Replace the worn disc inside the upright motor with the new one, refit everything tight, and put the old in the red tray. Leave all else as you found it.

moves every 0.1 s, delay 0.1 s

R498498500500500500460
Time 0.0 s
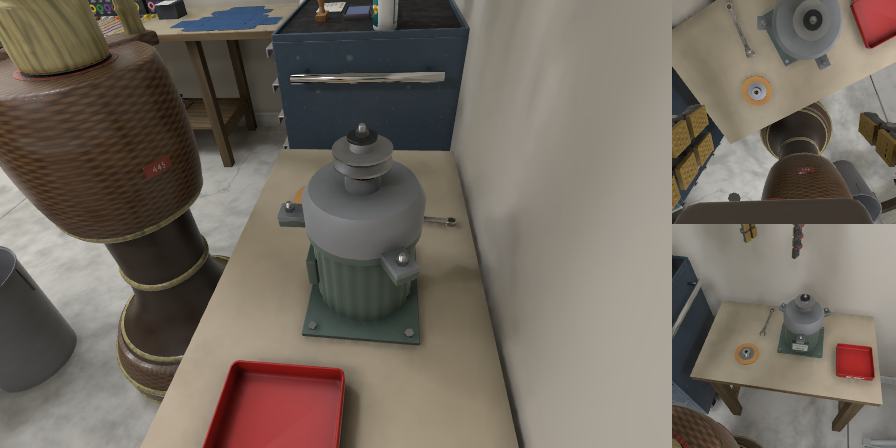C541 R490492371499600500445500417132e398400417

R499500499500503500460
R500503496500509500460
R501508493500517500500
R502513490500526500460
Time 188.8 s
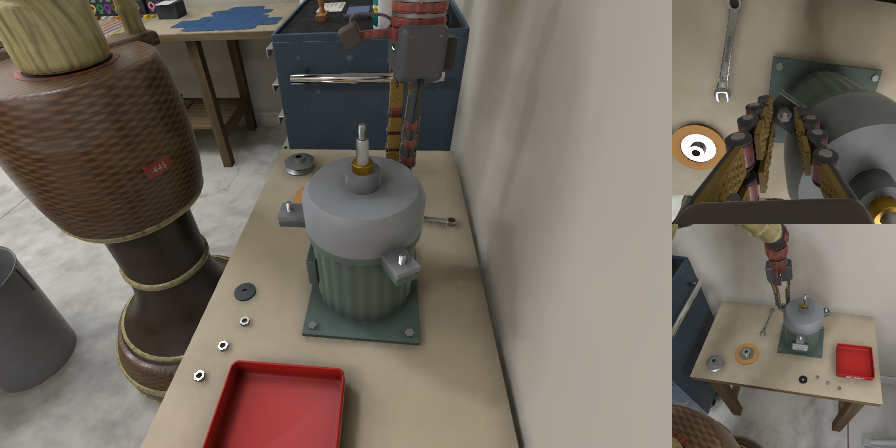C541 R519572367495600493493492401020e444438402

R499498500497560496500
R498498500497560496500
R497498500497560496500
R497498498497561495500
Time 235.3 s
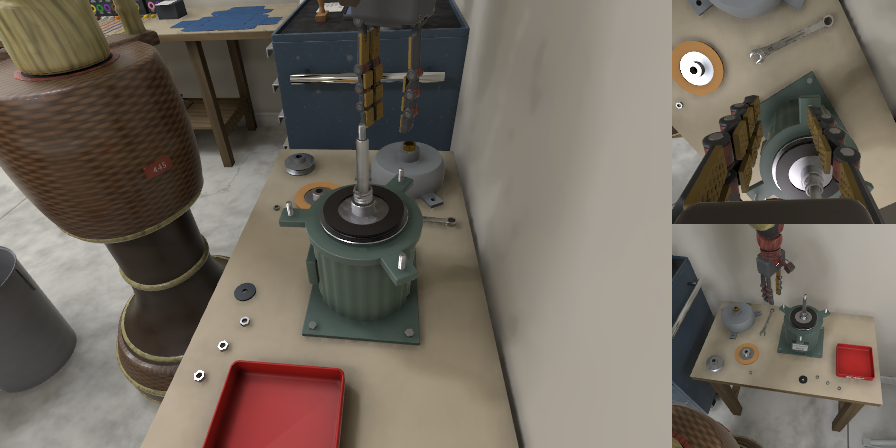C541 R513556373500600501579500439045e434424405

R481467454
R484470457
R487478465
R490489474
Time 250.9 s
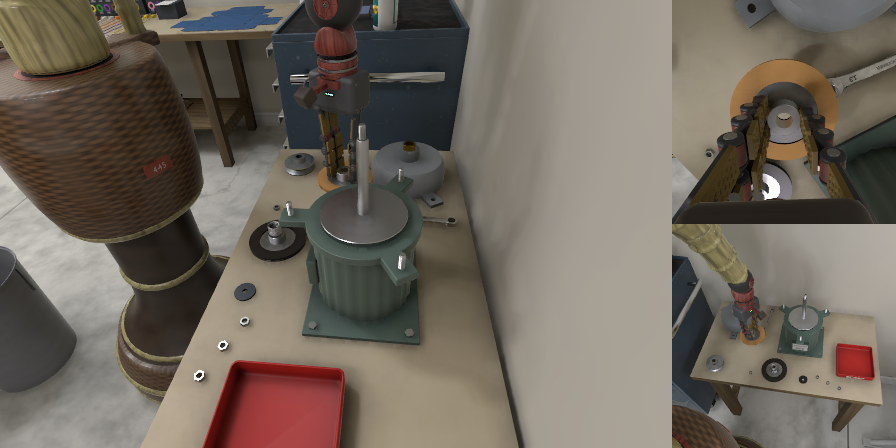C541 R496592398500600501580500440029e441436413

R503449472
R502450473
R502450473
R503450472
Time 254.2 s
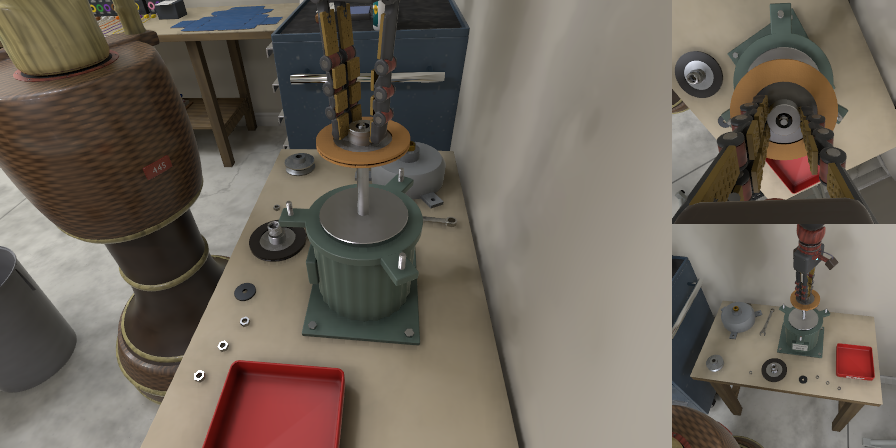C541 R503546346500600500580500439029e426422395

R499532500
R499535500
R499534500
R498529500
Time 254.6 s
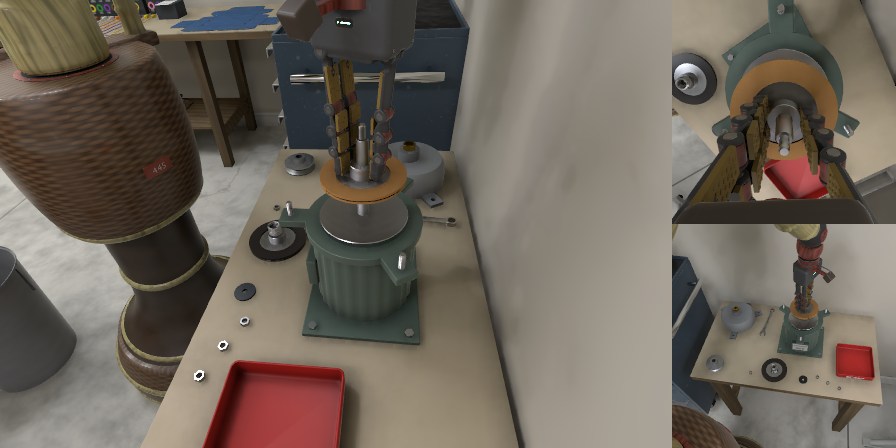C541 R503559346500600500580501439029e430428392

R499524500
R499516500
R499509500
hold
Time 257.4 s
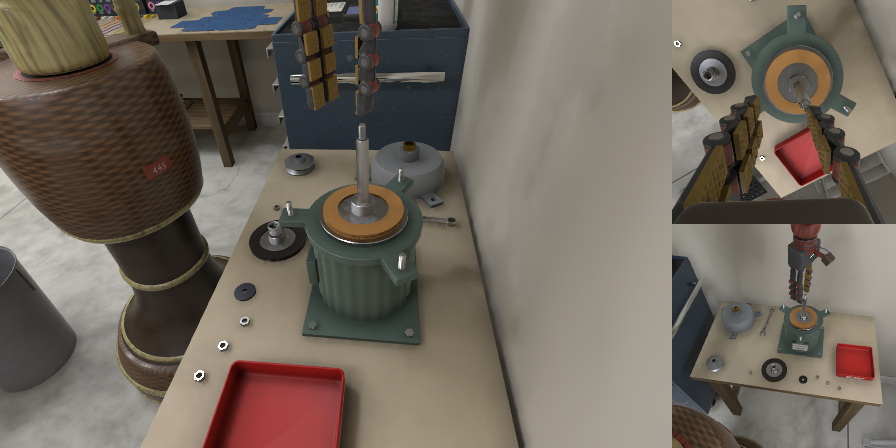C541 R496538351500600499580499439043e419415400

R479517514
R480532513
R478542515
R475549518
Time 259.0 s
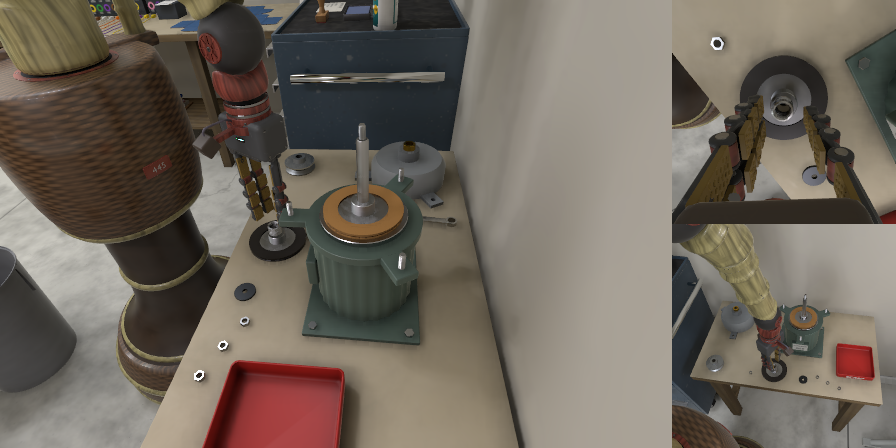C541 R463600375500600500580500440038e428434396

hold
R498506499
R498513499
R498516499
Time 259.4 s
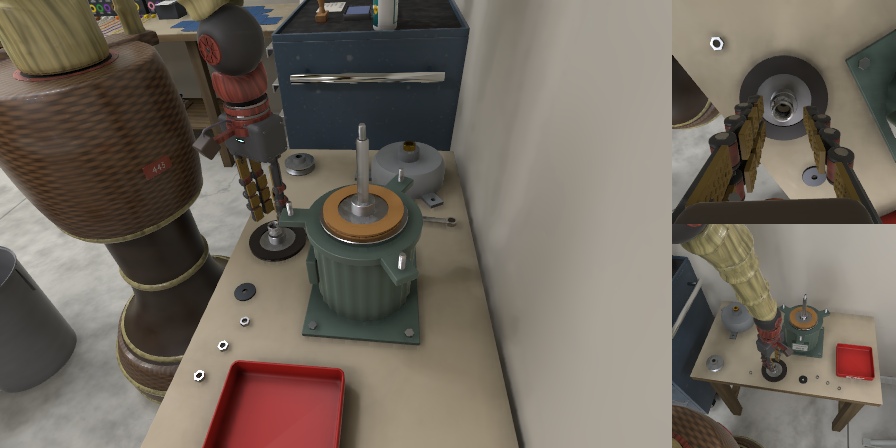C541 R464600375500600500580500439038e428434396

R499513499
R499507500
hold
hold
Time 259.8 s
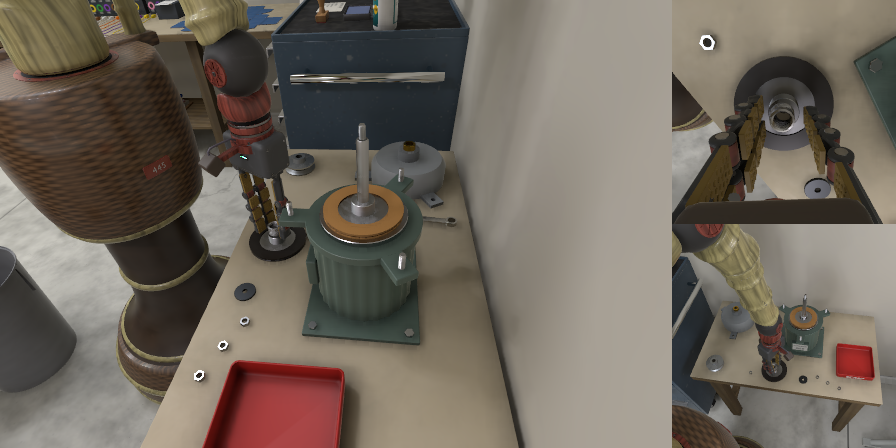C541 R463607375500600500580500439038e431439394

R498498500500500500480
hold
R499499500
hold
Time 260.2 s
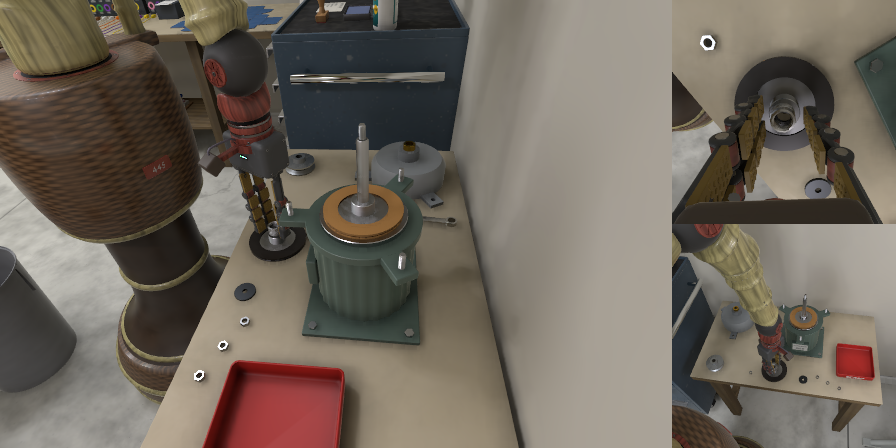C541 R463607375500600500580500439038e431439394

hold
hold
hold
hold
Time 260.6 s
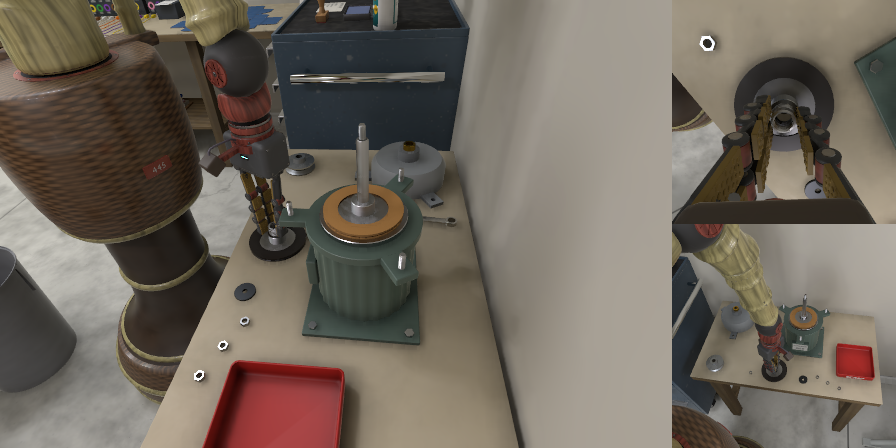C541 R463607375500600500580500439023e431439394

hold
R499498500500500499492
hold
hold
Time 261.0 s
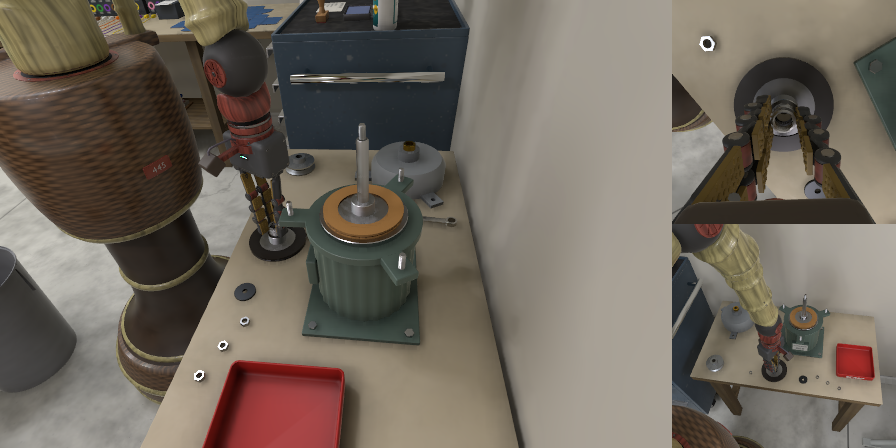C541 R463606375500600500580500439023e431439394

hold
hold
hold
R499499500500500500504
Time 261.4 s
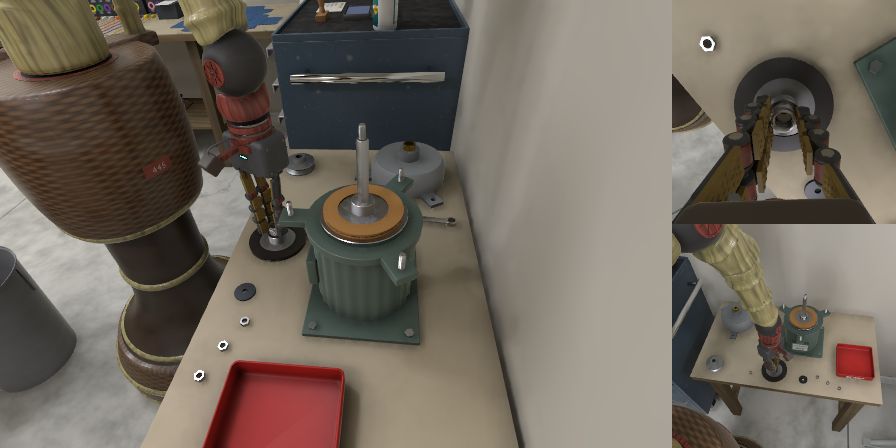C541 R463606375500600500580499439023e431439394

hold
hold
hold
R499490499
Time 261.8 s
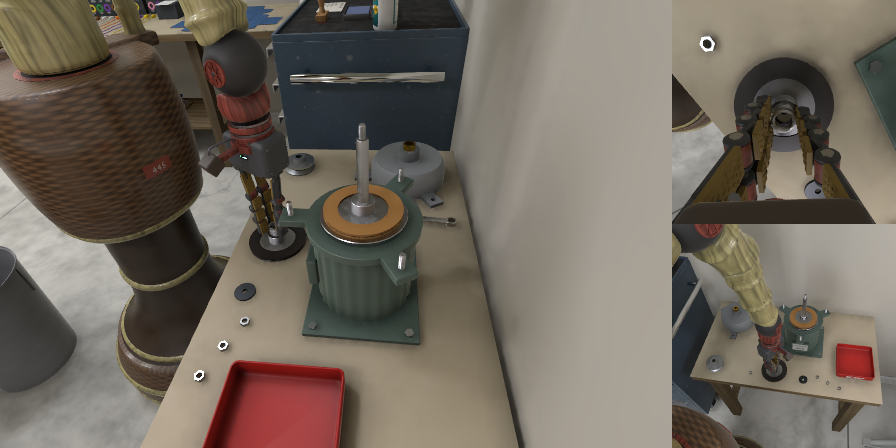C541 R463607375500600500580500439023e431439394

R500480498
R506468494
R513460490
R519454485
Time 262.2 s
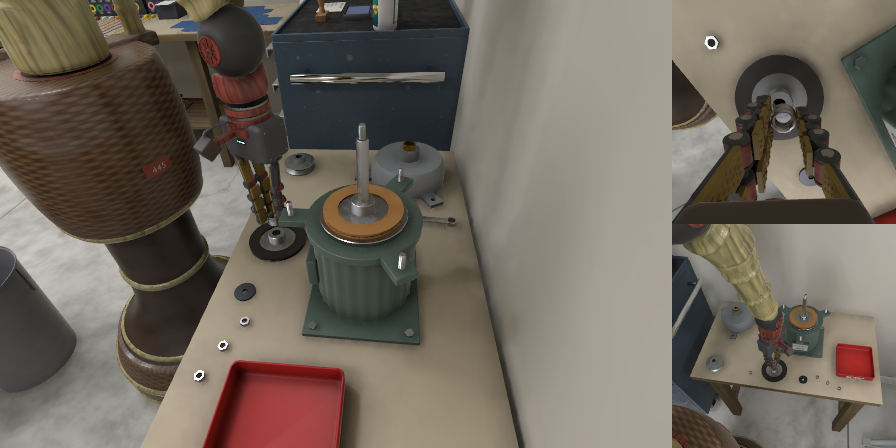C541 R465598374501600500580499439023e428434396

R521453483
R521452483
R521452484
R521452484
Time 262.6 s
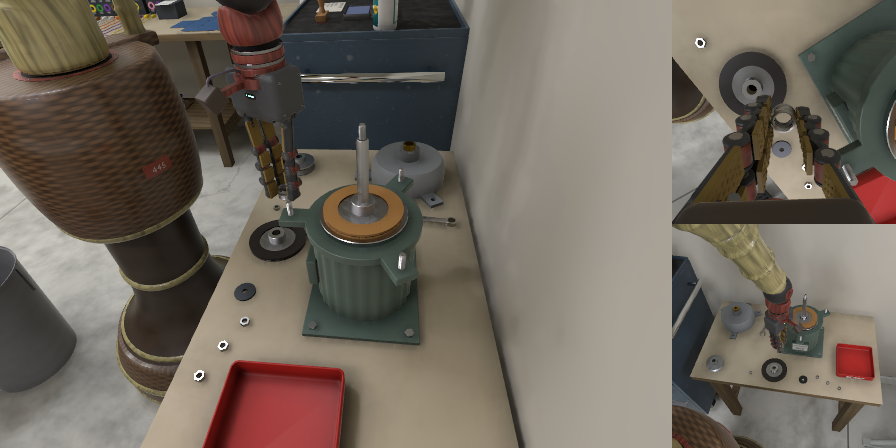C541 R474578367500600500580500439023e422424399

R521452484
R521453484
R521453483
R521453483
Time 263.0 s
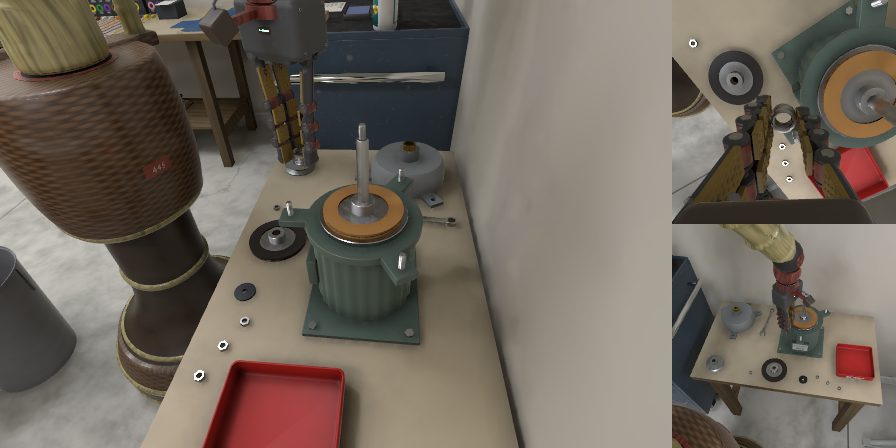C541 R484559360500600500580499439023e418418401

R521453483
R523456482
R525462480
R526477479
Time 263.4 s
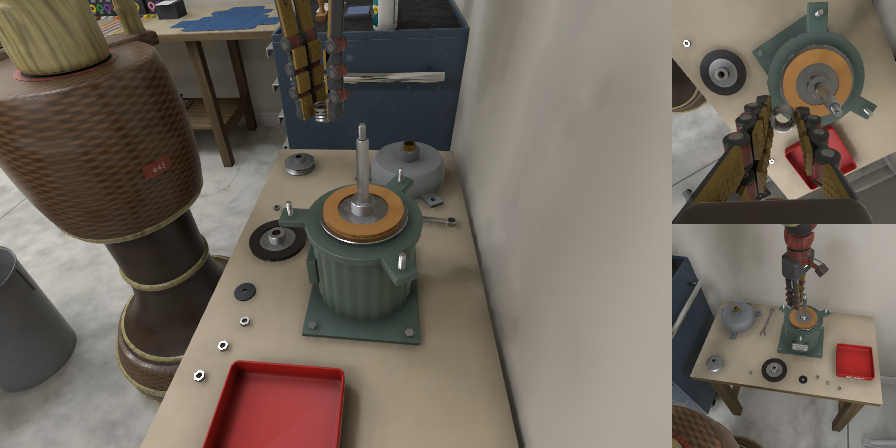C541 R493540353500600500580500439023e417415401

R525490481
R517503487
R507508493
R500506498
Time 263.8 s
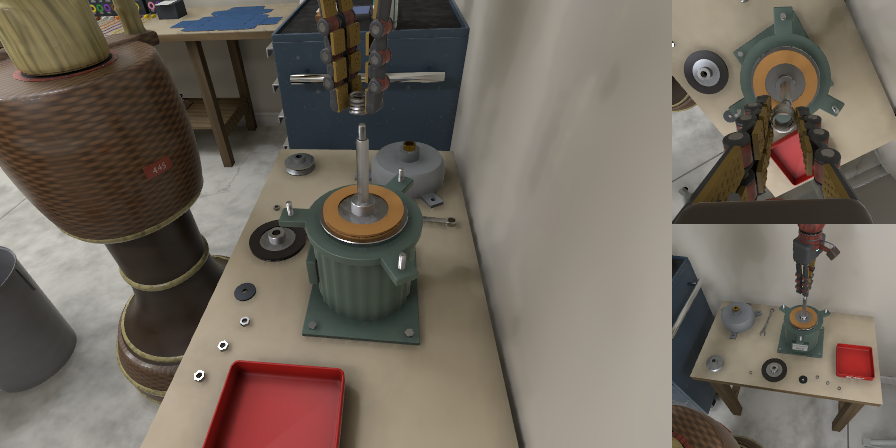C541 R503538346500600500580501439023e423419397

hold
hold
hold
R499506499
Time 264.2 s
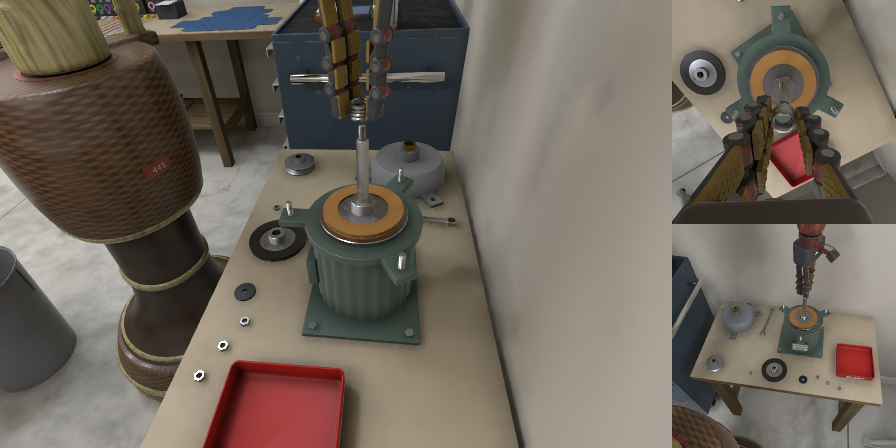C541 R503539346500600500580499439023e424419396

R499512499
R499514500
R499512500
R498509500
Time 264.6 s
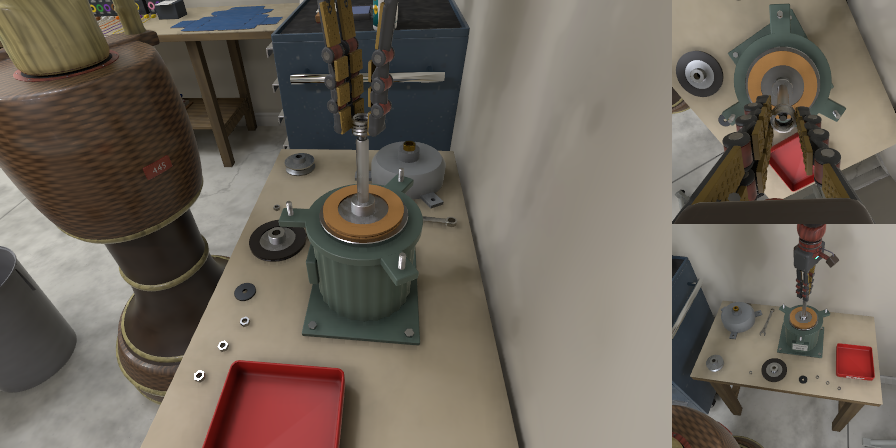C541 R503544346500600500580500439023e425421395

R498506500
R498502500
hold
hold
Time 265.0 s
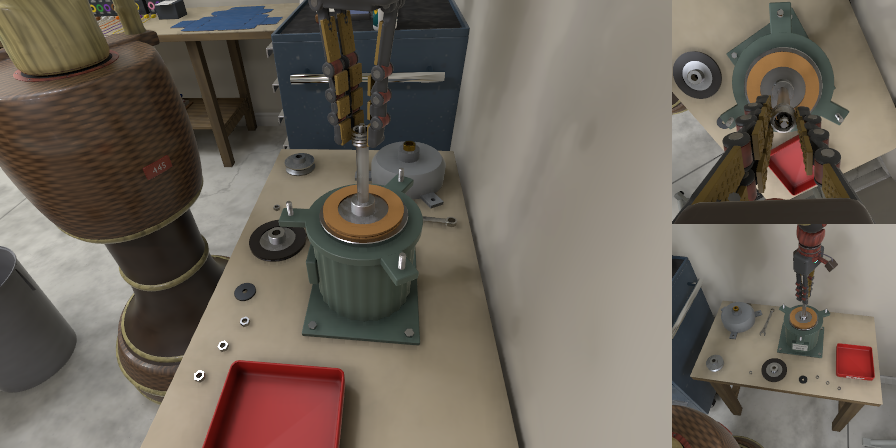C541 R503547346500600500580500439023e426423395

hold
R499507499
R499518499
R499530500
R499534500
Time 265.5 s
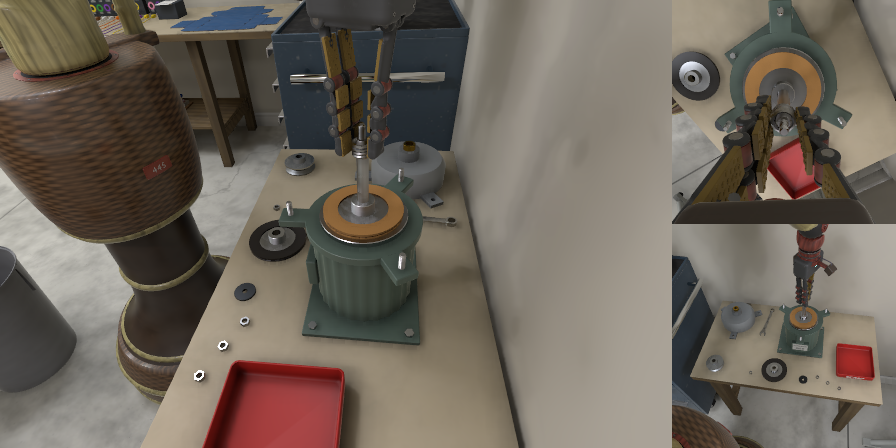C541 R503552346500600500580500439023e428424394

R498533500
R498528500
R498519500
R498511500
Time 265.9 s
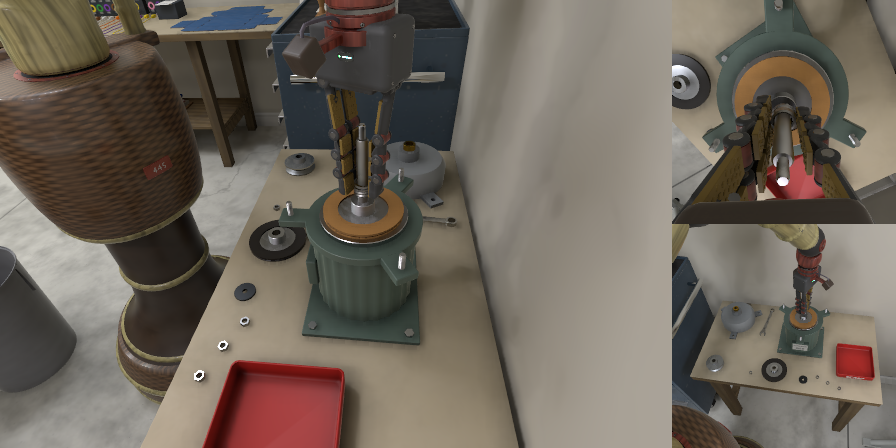C541 R503566346500600500580500439023e432431391

hold
hold
R499501500501500500515
hold
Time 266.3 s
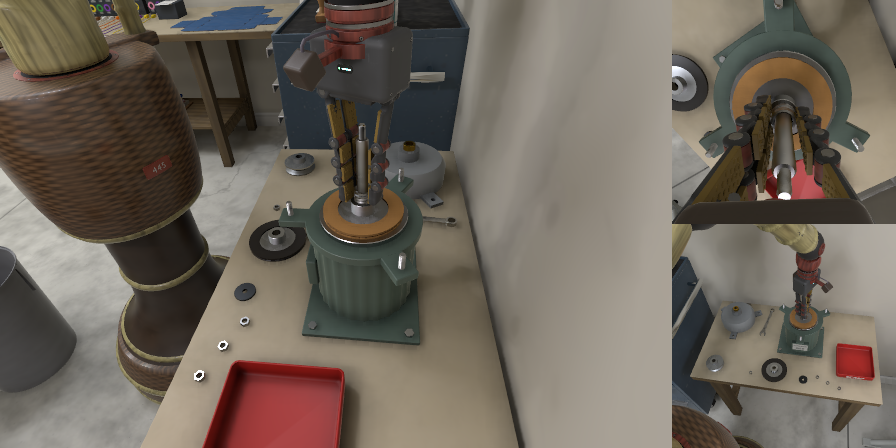C541 R503567346500600500580500439023e433432390

R498501500500500500500
hold
hold
hold
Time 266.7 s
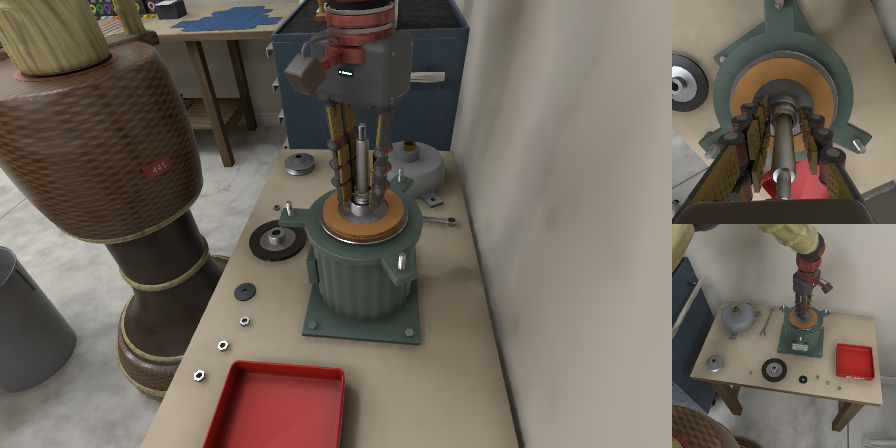C541 R503568346500600500580500439036e433433390

hold
hold
R499498500
hold
hold
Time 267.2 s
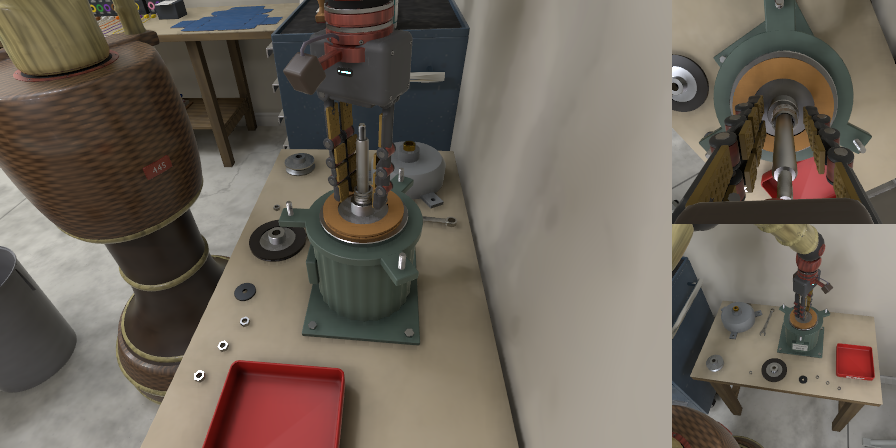C541 R503568346500600500580500439038e433432390

hold
R498489500
R498479500
R499466499
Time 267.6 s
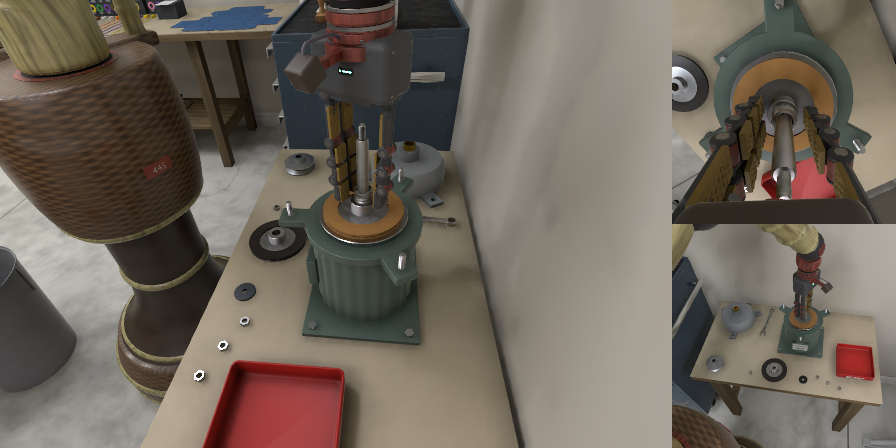C541 R503567346500600500580500439038e433432390

R498459500
R499453499
R498454500
R499461500
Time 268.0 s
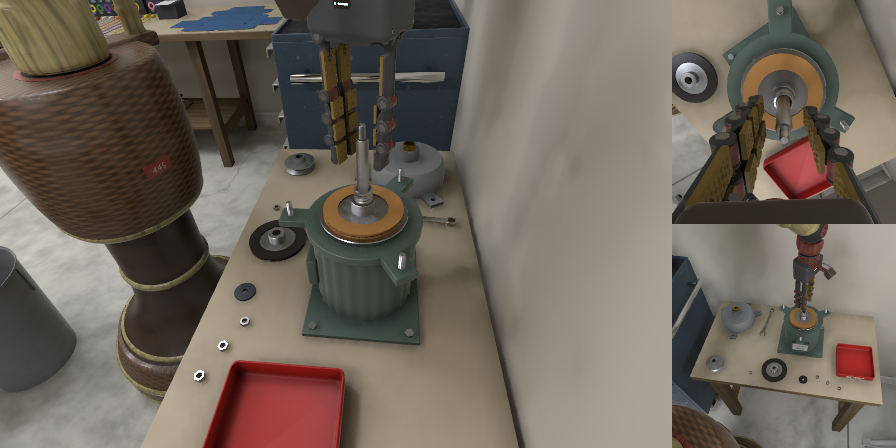C541 R503549346501600500580499439038e426422395

R500470502500500500520
R502485509
R506498519
R510512531
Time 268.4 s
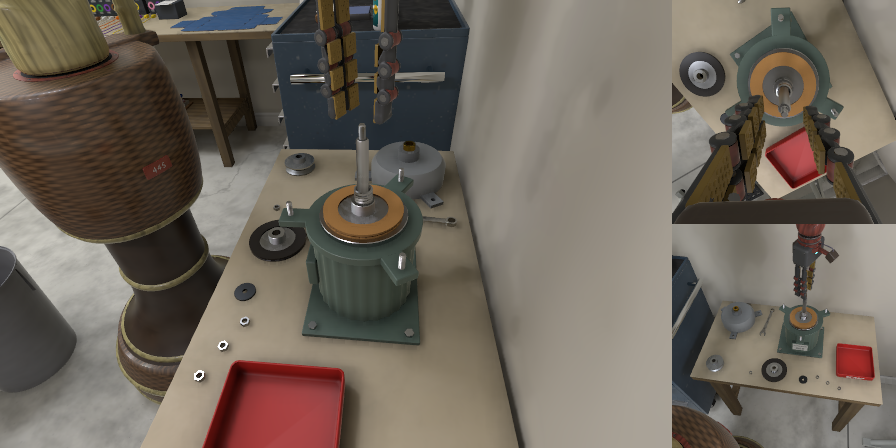C541 R503539347501600500580499439038e424419397

R514521541
R516527548
R517528551
R518528552501501500500
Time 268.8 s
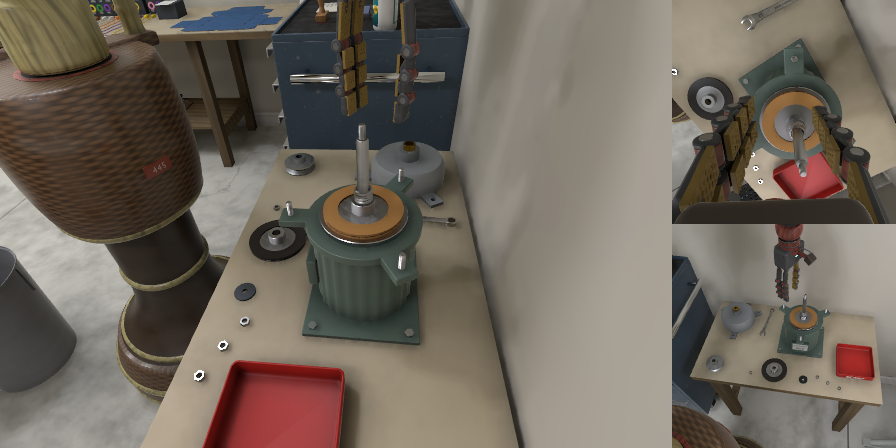C541 R509547363500600500580500439058e429421403

R517529552
R518529552
R518528552
R518528552
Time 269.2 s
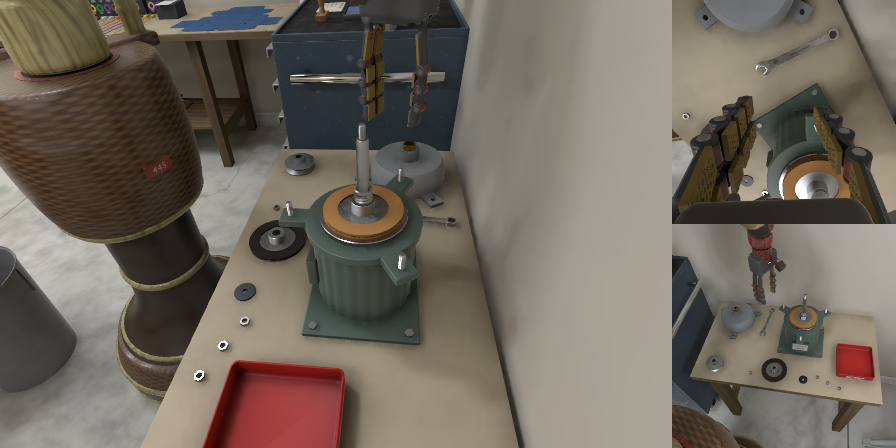C541 R518560385499600500579500439058e437427411

R517529552
R517529552
R517528550
R515528543
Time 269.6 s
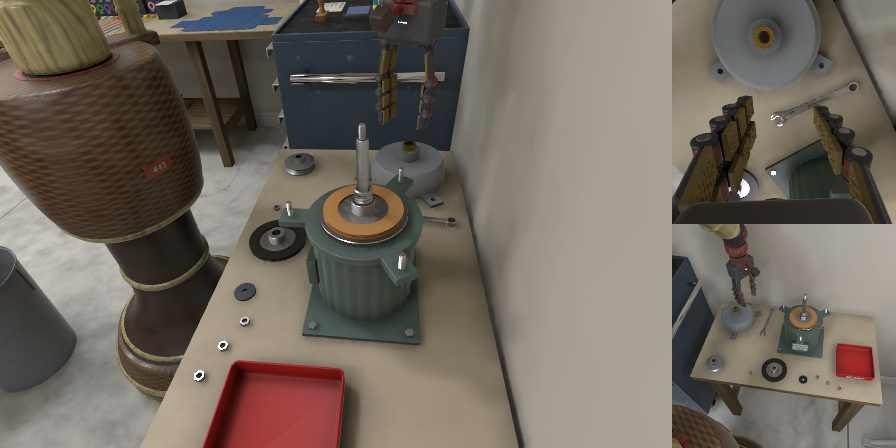C541 R526573407499600500579500439058e446435420

R512528534
R506524520
R502518508
R499509501
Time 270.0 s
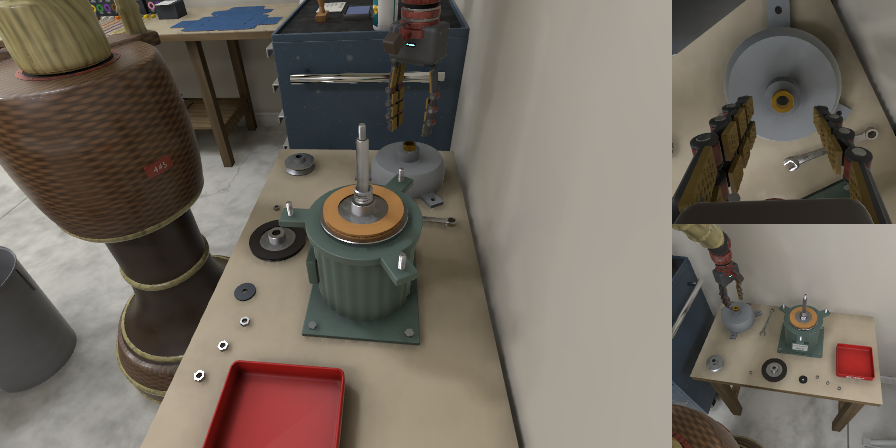C541 R531585421499600500579500439058e454444427

hold
hold
hold
R498504499
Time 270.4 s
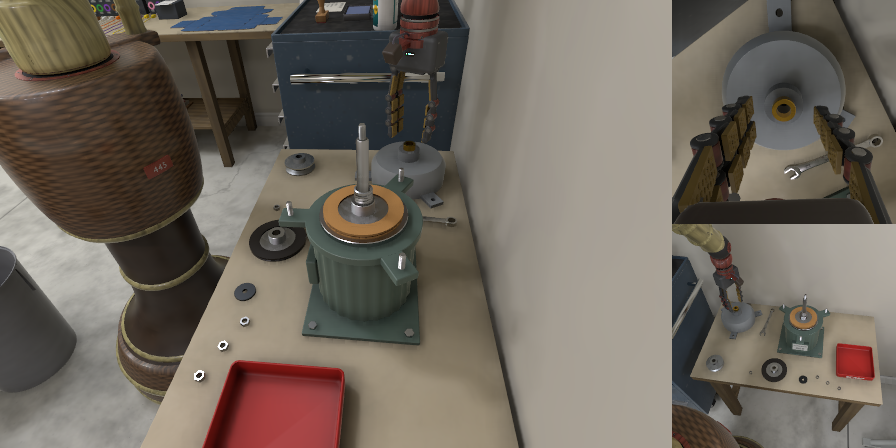C541 R531588422500600500579500439058e455446427

R498511499
R498518500500499500500
R499520500
R498517500
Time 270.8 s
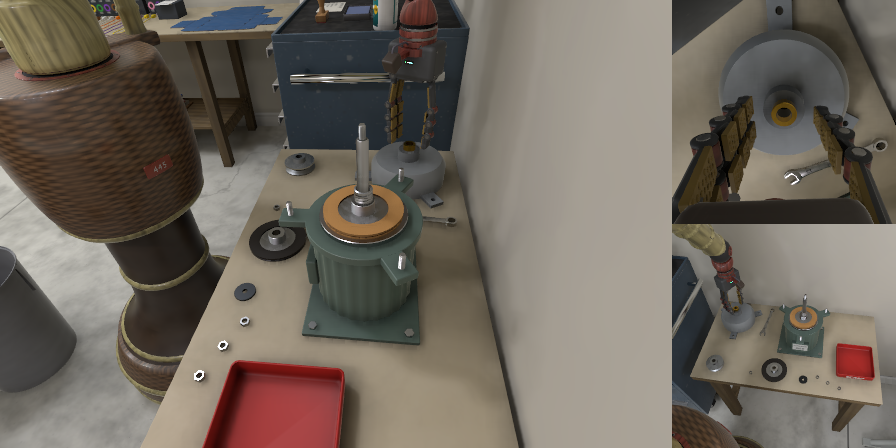C541 R531592422500600500579500439058e456449427

R498511500
hold
R499499500
R499498499500500499478
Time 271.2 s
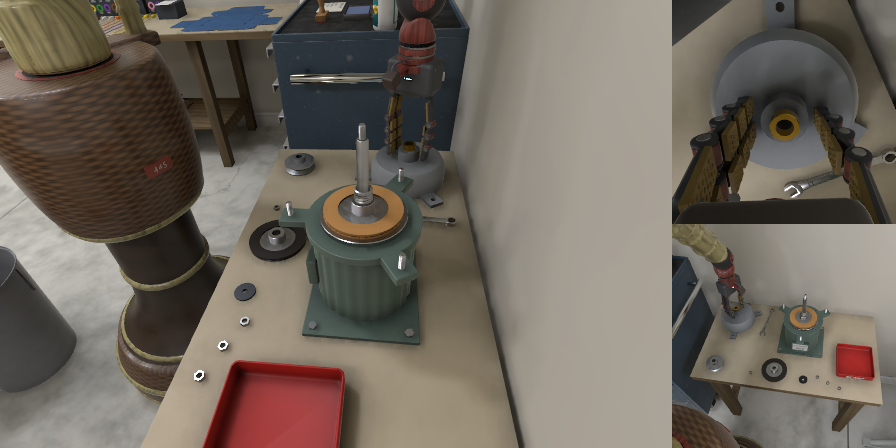C541 R531598422500600500580500439058e458452427

hold
hold
hold
hold
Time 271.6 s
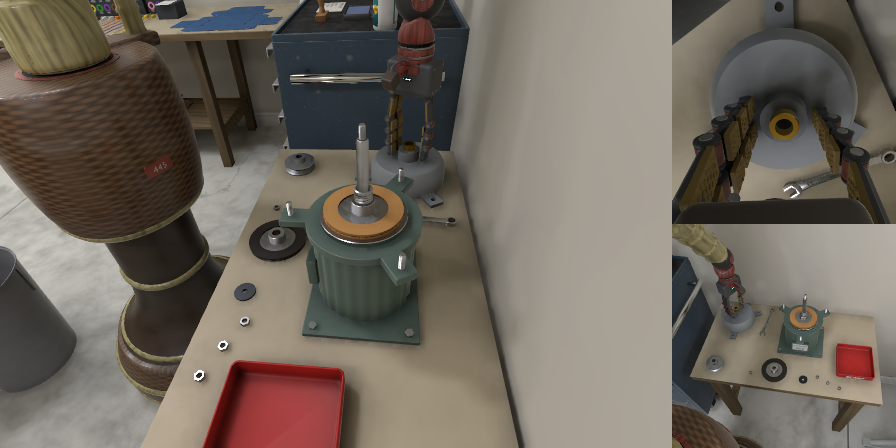C541 R531598422500600500580500439052e458452427

hold
hold
hold
hold
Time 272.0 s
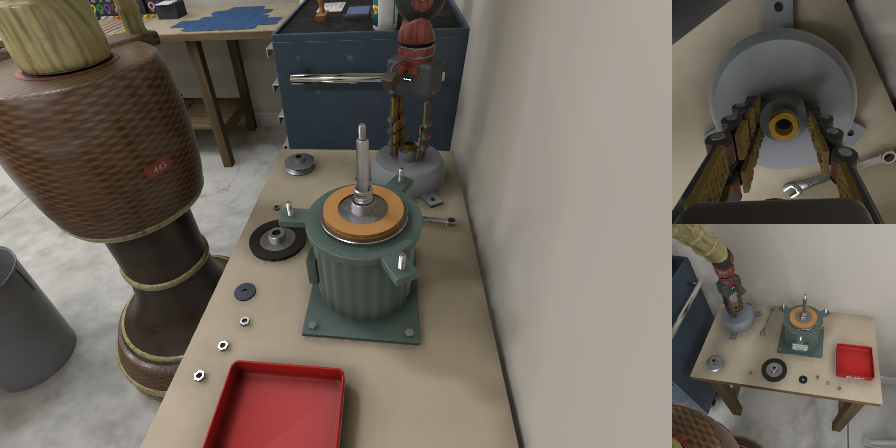C541 R531598422500600500580500439042e458452427

R498498500500500500490
hold
hold
hold
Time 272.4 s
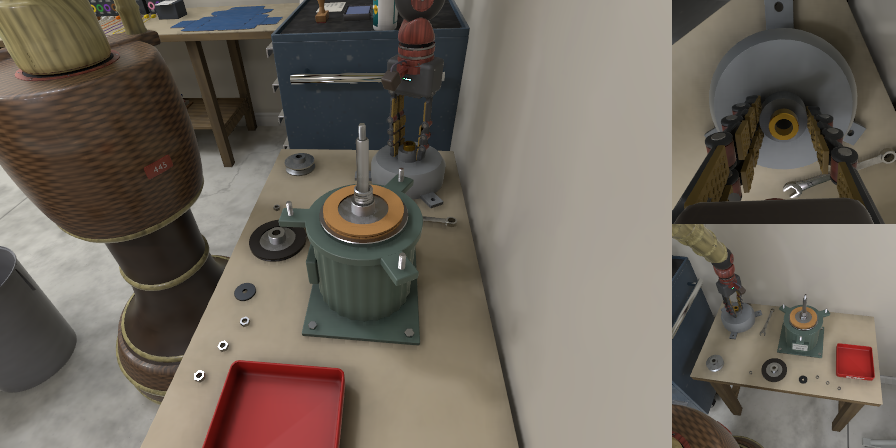C541 R531598422500600500580500439042e458452427

hold
hold
R498488499
R498477497
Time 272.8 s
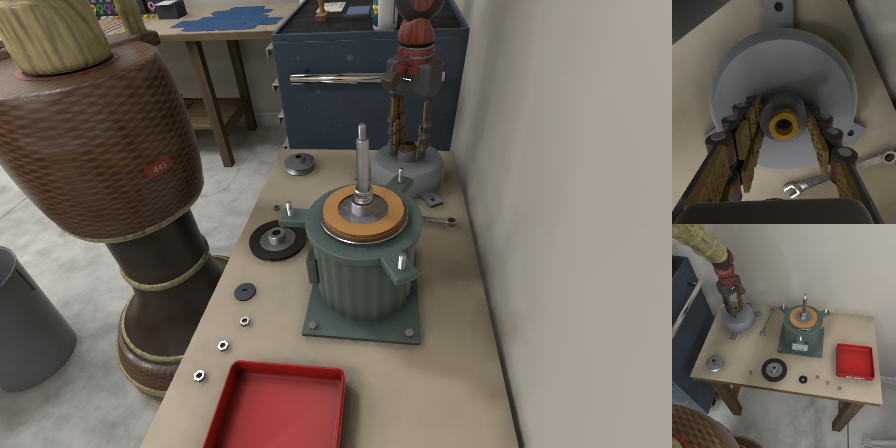C541 R531598422500600500580500440042e458452427

R496462488
R491452479
R489447472
R489447470
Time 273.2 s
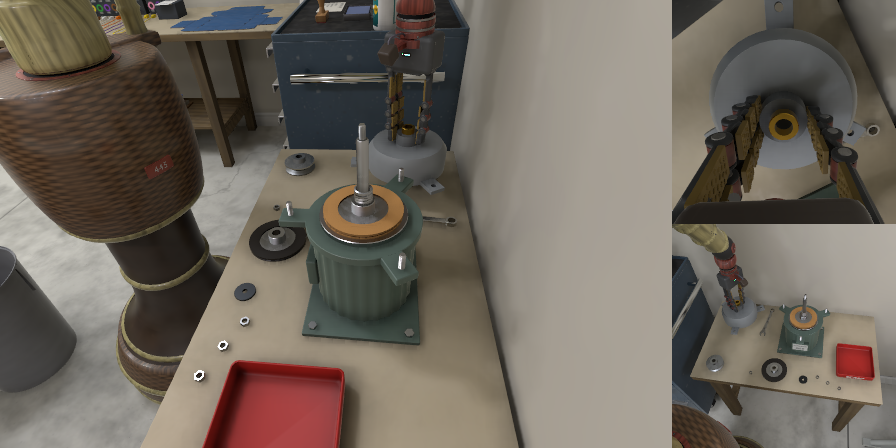C541 R528581414501600500580500440042e450440423

R489449470
R489448470
R488448470
R488447469
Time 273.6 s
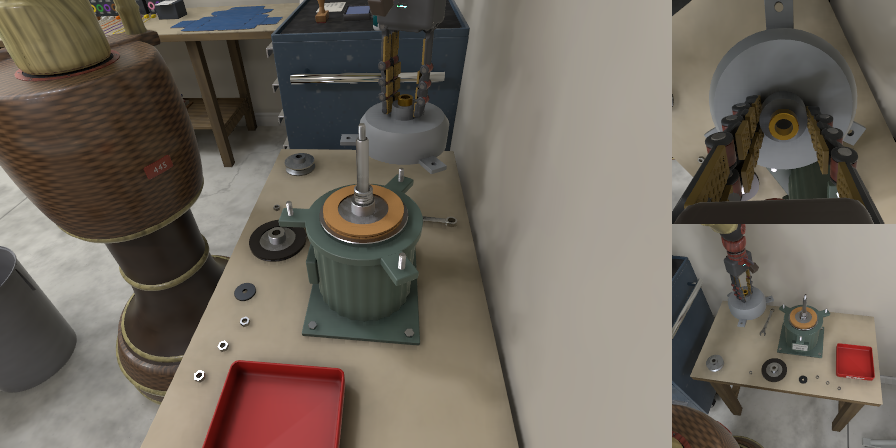C541 R524564404500600500580500440042e443431420

R488448469
R488448469
R489447469
R488447469
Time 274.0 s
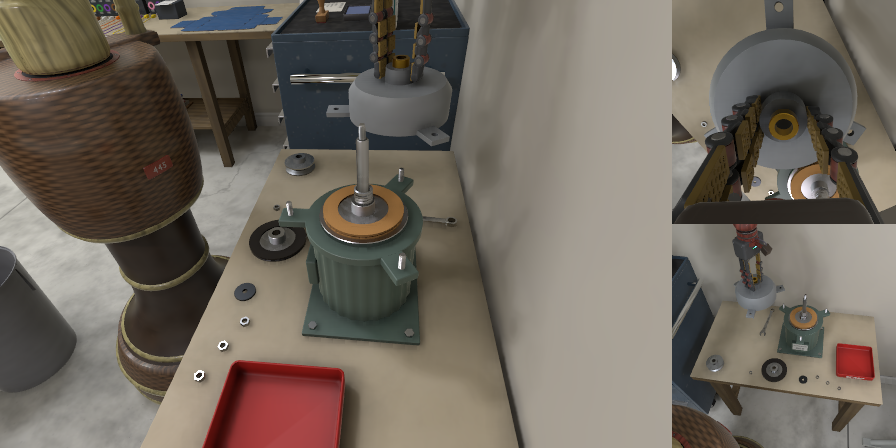C541 R519543391500600501580500440042e433420416

R488448468
R487452466
R485463459
R482476452499501500500
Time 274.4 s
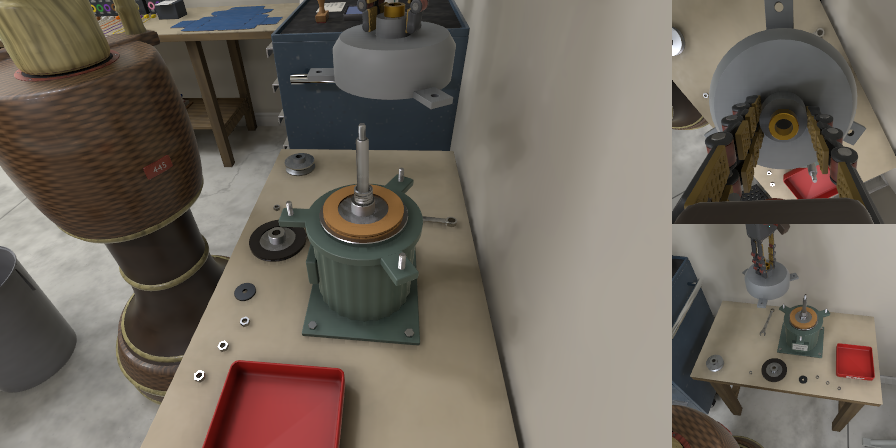C541 R514523375500600500580500440042e422413411

R480490448
R480497447
R481500451
R483501458
